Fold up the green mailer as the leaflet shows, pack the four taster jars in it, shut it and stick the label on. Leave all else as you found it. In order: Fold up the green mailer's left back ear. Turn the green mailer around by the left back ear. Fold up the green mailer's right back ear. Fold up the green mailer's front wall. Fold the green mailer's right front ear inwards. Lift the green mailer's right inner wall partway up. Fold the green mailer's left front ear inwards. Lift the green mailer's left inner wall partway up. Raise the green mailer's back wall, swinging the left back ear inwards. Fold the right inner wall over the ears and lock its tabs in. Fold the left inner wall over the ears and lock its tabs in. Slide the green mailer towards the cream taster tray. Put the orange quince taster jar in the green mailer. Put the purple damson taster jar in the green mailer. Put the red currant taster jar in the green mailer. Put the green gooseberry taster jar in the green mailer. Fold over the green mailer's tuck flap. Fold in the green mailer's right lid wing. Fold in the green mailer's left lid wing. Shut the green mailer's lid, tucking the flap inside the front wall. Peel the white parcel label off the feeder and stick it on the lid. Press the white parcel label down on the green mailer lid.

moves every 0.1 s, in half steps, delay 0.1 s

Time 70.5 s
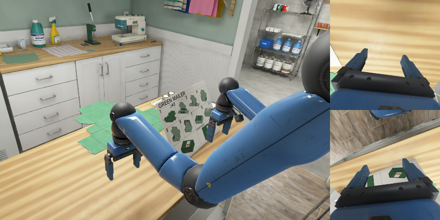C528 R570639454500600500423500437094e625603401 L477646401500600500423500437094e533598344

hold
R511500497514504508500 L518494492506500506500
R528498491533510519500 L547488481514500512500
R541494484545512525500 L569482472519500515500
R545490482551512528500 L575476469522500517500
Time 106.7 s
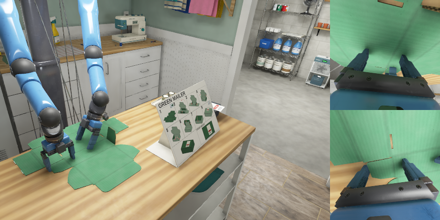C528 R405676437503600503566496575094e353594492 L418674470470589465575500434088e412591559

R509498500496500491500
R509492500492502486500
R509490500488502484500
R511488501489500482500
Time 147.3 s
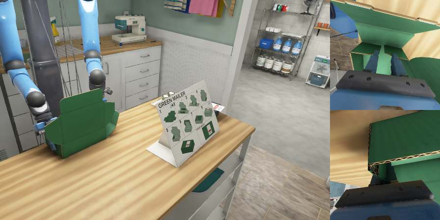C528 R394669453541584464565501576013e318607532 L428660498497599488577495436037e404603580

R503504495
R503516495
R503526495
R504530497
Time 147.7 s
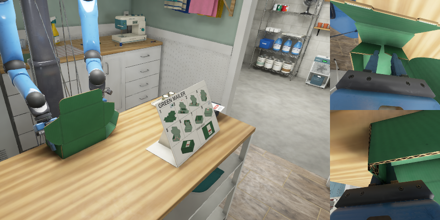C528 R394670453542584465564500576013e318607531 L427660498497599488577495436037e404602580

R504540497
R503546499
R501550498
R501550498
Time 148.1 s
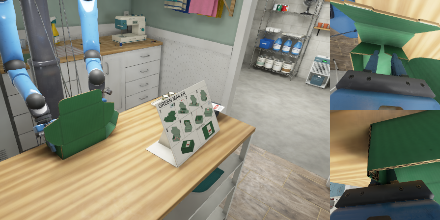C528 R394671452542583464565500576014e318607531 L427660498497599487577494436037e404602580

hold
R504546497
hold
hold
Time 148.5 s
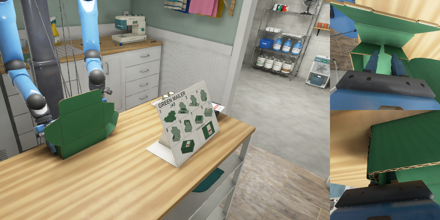C528 R394672453541584464565500576014e319607530 L428660498497599487577494436037e404602579

R504522497501500498510
R504504497501500498506
R505496498
R506494497498500499496
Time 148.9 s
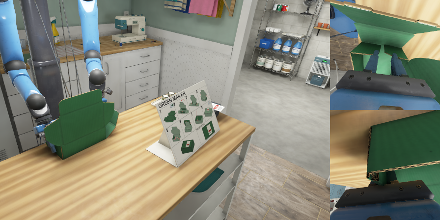C528 R394672453541585465565500576014e319607531 L428660498497599488577495436037e404603580

R506490497
R504492497499498497487
hold
hold
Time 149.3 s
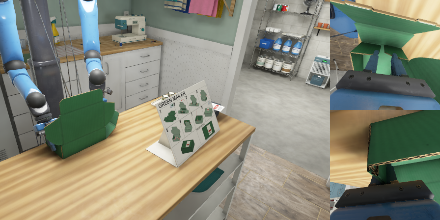C528 R395670453541584465565500576013e318607531 L428660498497599488577495436037e404603580

R504500497501500498496
hold
hold
hold
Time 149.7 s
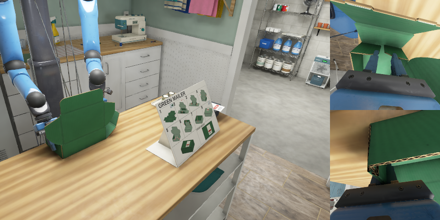C528 R395670453541584464565501576013e318607531 L428660498497599488577495436037e404603580

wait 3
R503514495
R503526495
R505530496
R504538497
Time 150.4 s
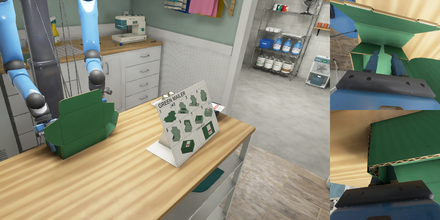C528 R394671452542584465565500576013e318607531 L428660498497599488577494436037e404602580

R504546497
R502552497
R502552497 L501534503
hold
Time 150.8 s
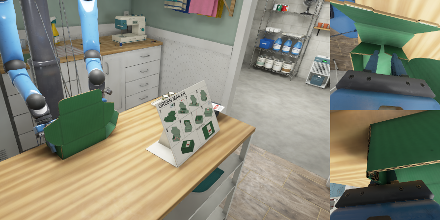C528 R395672452542583464565500576014e319607530 L428660498497599487577494436037e404602579

R504548497
R504548497
hold
hold
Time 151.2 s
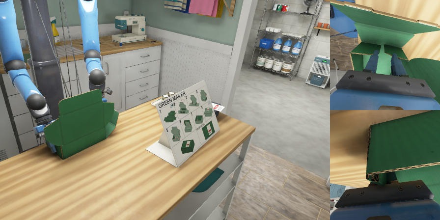C528 R394672452541584465565500576014e319607530 L428660498497599487577494436037e404602579

R504522497501500498510
R504502497501500498506
R505496496
R506496497499500497488
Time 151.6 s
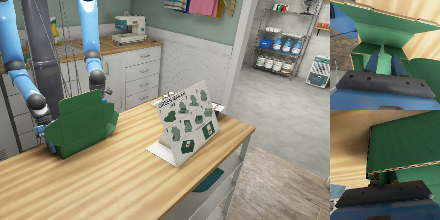C528 R394672453541585466565500576022e319607531 L428660498497599488577495436037e404603580

R504494497
R504492497
R505496496
hold
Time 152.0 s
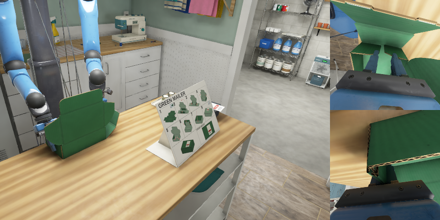C528 R395670453541584465565500576014e318607531 L428660498497599488577495436037e404603580

R503500495501498498496
hold
hold
hold
R504514497
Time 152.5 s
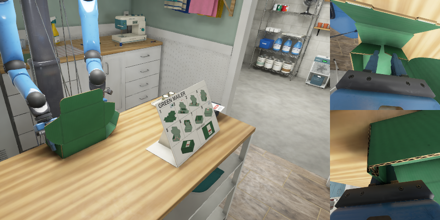C528 R395670453541584465565501576013e318607531 L428660498497599488577495436037e404603580

R504526497
R504532497
R502540497
R501550498
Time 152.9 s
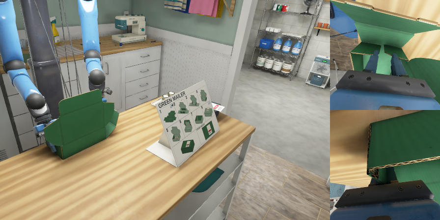C528 R395671452542583464565500576014e319607531 L428660498497599488577494436037e404602580

R501556498
R501554498
R504552497
hold
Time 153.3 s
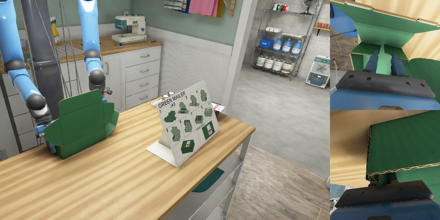C528 R395673452541584465565500576014e319607530 L428660498497599487577494436037e404602579

R504550497501500498500
hold
R504550497
R504548497 L500528504505498503487
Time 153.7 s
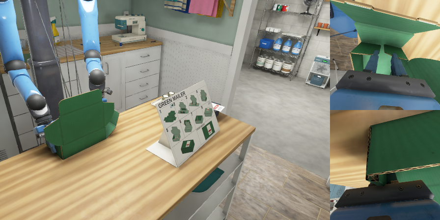C528 R394673452541584465565500576014e319607530 L428660498497599487577494436037e404602579

R504536497 L500488504499478502500
R505526496 L502446508491456500500
R503518495 L512430511485436503500
R505512496 L520444522486420508500
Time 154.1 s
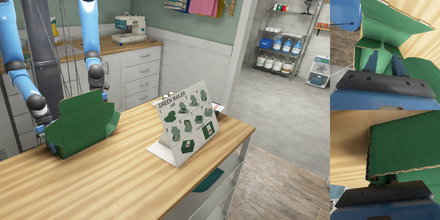C528 R395673452541584466564500577014e319607531 L428652500502598481589490456033e402604584

L527466529488412514500
L530484533489408519500
L531490535487408523500
L532492536487408523500
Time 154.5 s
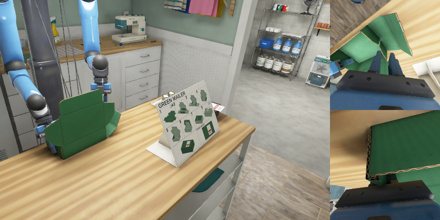C528 R395673452541585466565499576014e319607530 L434645507505596474597501522024e400606592

L532496536487412523500
L537500541487422523500
L549512555488452516500
L556524564491484509500
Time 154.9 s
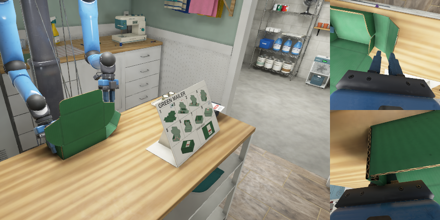C528 R395673452541585466565499576014e319607530 L441644517507594468565520573024e398607600

L538538542495500509500
L510548510498502512504
L491546483497502514500
L478534469491502516514
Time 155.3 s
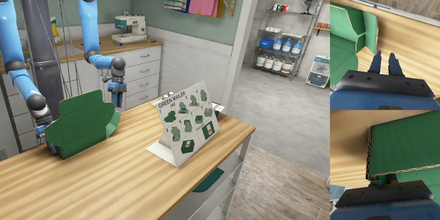C528 R395673452541585466565500576014e319607530 L447652524500593464561529573024e396607605

L466506458486502517500
L458480449482500515516
L455476445480498512500
L454484442482498508508
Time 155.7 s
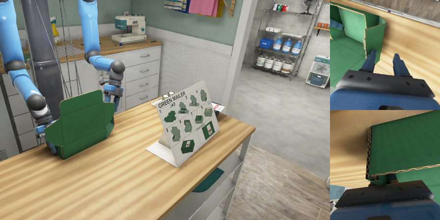C528 R395673452541585466565499576014e319607530 L439652514489588453558544569048e397607604

L453498441485498506500
L454508442489498503500
L458516449
L462520453497500501500
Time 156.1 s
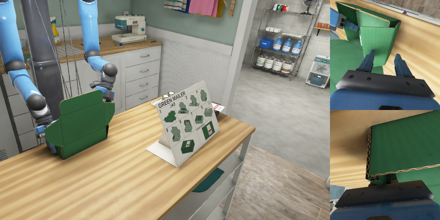C528 R395673452541585466565499576014e319607530 L429651502487582445555552565056e396607603

L472524464
L483526477
L492528489503500499500
L498528495504500497500
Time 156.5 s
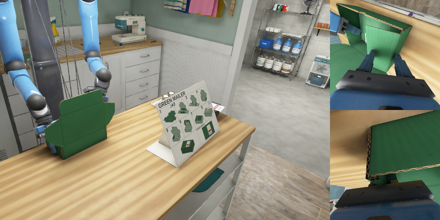C528 R395673452541585466565500576014e319607530 L424656496487582444555553565056e397607600

L510532494508500491500
L518532492514498483497
R501510498 L519534487522496469500
L514536487528494454490
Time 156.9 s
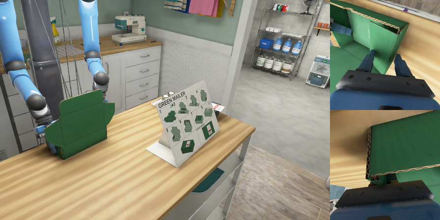C528 R395673452541585466565499576014e319607530 L426662495496587451559541569056e398607598

L511532488525492447500
L512526491517494450490
L514524496509498459491
L514522496501500470497
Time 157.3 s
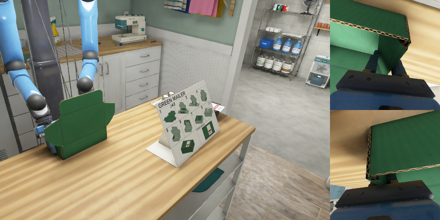C528 R395673452540585466565500576014e319607530 L428669493532589467564506576038e397606591

L510518499495500484495
L506510501497500494489
L507504504
L506502506498500499490
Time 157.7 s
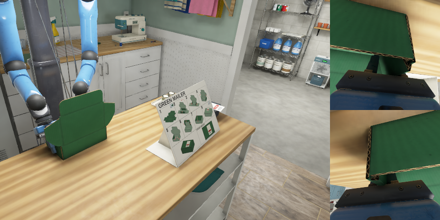C528 R395673452541585466565500576014e319607530 L430671493541584465565500576031e396606591

L508498507498500499490
L508496507499500497490
L507494504499500497490
L505496503501500498490
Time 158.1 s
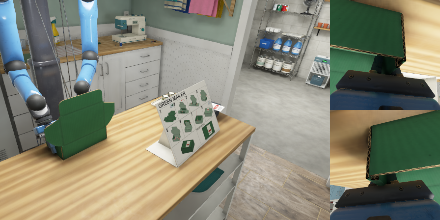C528 R395673452541585466565499576014e319607530 L431670494541584464565501576017e396606593

L504498500
L503498499
L503498499
L503498499500500500494
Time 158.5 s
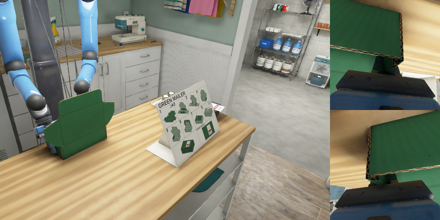C528 R395673452541585467565499576014e319607530 L431670494542584465565500576015e396606593

L503498499500500500504
hold
hold
hold
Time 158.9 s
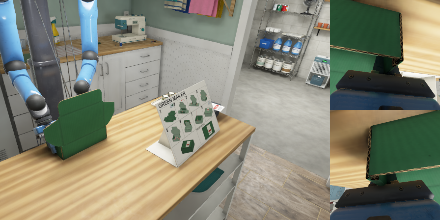C528 R395673452541585467565499576014e319607530 L431670495542584465564499576014e396606593

hold
hold
hold
hold
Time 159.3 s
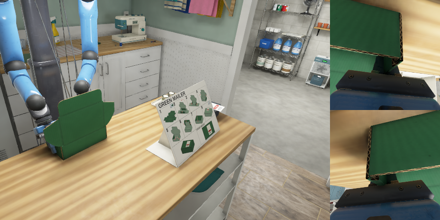C528 R395673452541585467565499576014e319607530 L431670495542584465565500576013e396606593

hold
hold
hold
L501514498
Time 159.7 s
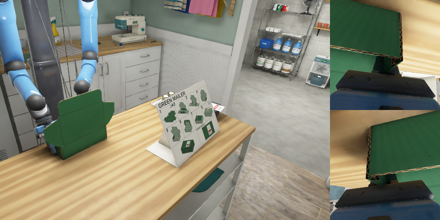C528 R395673452541585467565499576014e319607530 L431670495542584465565499576013e396606593

L501526498
L500530500
L499538502
L499546502
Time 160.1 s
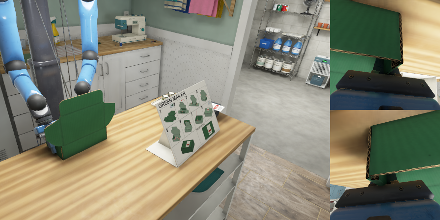C528 R395673452540585466565500576014e319607530 L432671494542583464565500576013e396606592

L499550502
L500548500
hold
hold
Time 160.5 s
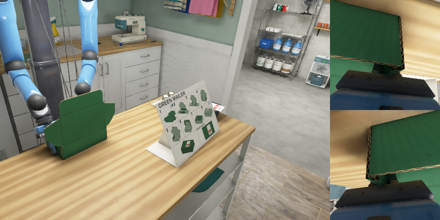C528 R395673452540585466565500576014e320607530 L431673495540585466565500576014e397606591

R504504497498498495492 L504520497497500496492
R505498498 L505500496
R509498500 L510496499
R514498508 L513498505
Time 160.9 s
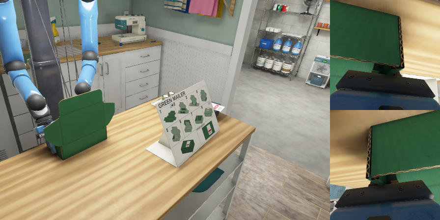C528 R395672451541584465565499576013e319607530 L432672494541584465565500576013e396606592

R522500522 L522498517
R532500529500498500500 L531500527
R542500535 L540500534
R552500538 L549500539500498500500
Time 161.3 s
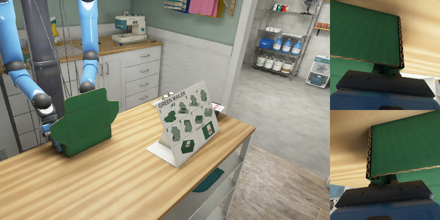C528 R401672456542584465565500576013e319607530 L437672499541584465565500576013e397607595

R559500542502496501500 L554500542
R562500544 L558502544
R561500546501496498500 L559500547499498497500
R562498549 L558500548
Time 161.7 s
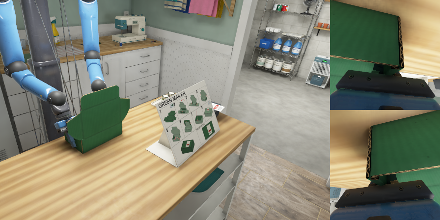C528 R414672465542584465564500577013e322607527 L450672508541584466564500577013e396607601

R557500546 L555500545500498500500
R554500539 L551500540
R547500535501496498500 L543500533500498500500
R537500528 L534502529
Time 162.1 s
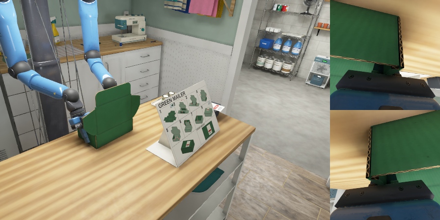C528 R426672474542584466563500577013e328607524 L462672518542584466563500578013e396607604

R526500519 L524500518500498500500
R515500513500498500517 L513500510500498500517
R508498507 L507500504
L503498499
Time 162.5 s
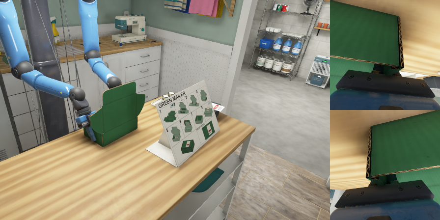C528 R431672478542584466563500578014e332607523 L466672522542584466562500578016e395607605

R497500501
R498498499 L498498499
R498484499 L498484499
R497466501 L497466501
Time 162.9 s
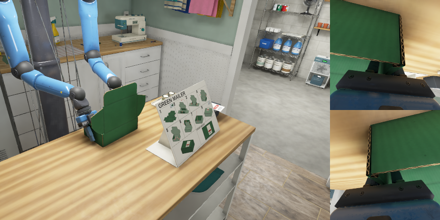C528 R432671478543584466562500578030e332607523 L466671522542584466562500578030e396607605

R485446510503500504500 L487446511503500502500
R475430520507500508503 L474430522506500506503
R468422524507500508500 L467422525507500508500
R469424522510502506506 L477428528507500508536
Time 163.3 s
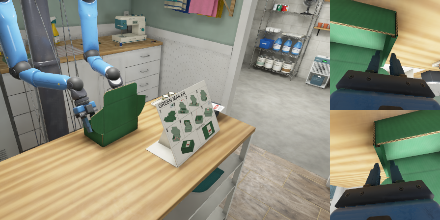C528 R428658481540586469562499578030e329607525 L463658525540586469562500578030e393607608

R480444507531516497500 L520460541505498507500
R491464491554532489500 L568492554504496505500
R496470482564540488500 L593506559503494504500
R498470483565542491500 L596508558503494504500
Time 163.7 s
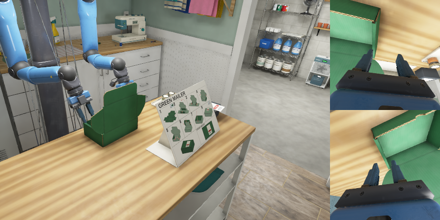C528 R424647482540591489573476564036e329607524 L470651535536589472561500579066e393607608

R495470484564542497500 L594506557503492504500
R493468484565540502500 L593506559504490505500
R494466485565538507500 L593506559504490505500
R496464486565538511500 L594506557504492505500
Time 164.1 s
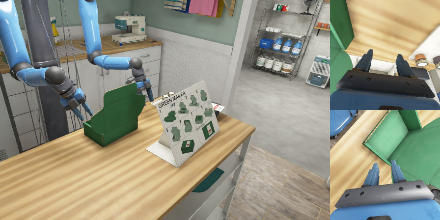C528 R423640478543588521586453519036e336606516 L491653548534591476556501583066e401607603

R498464487566536517500 L595506556504492505500
R501464487566534521500 L595504556504490505500
R504456484562532524500 L592504556503490504500
R508444482561532523500 L592504556503492504500
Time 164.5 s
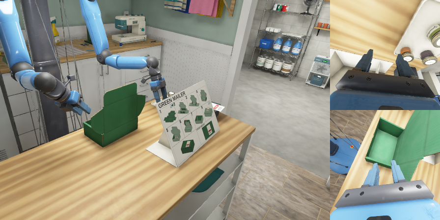C528 R422631475542575551591468473036e343602504 L512654561532593480550501587066e416604599

R525420475556534515500 L592504556505492503500
R547400469550534510500 L587504553505492503500
R569410470538528505500 L552502534
R580436476528520504500 L515500511500498500500
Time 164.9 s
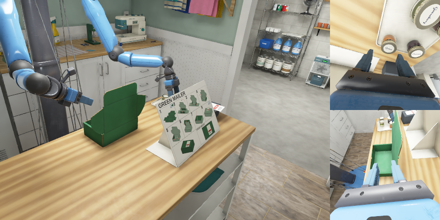C528 R430613469549556567582495443036e350596492 L531655572530594484545500589066e434598598

R552466485515510502500
R515490494 L498498499
R500498500501502498500
hold
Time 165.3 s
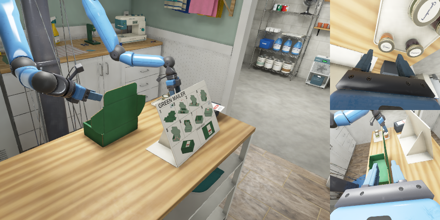C528 R440607466553549569579502438036e357590486 L532655573530594484545500589066e436597598

hold
hold
hold
R499500502
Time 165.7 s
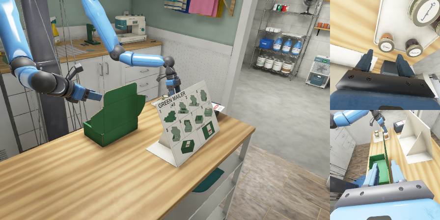C528 R439607467554549569578502438036e357590486 L532655573530594484545500589066e436597598

L498498503
hold
hold
hold
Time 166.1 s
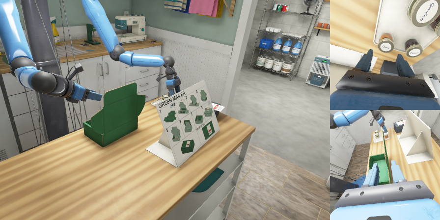C528 R439607467554549569578502438036e357590487 L532655573530594484545500589066e436597599

hold
L498540499
L498576499
R499500502 L498566499
L500536500501498498472
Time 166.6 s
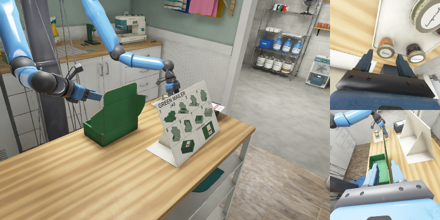C528 R439607467554549569578502438036e357590487 L532664573530594485545500589066e436596598

L500514500
L497502501500500500500
hold
hold
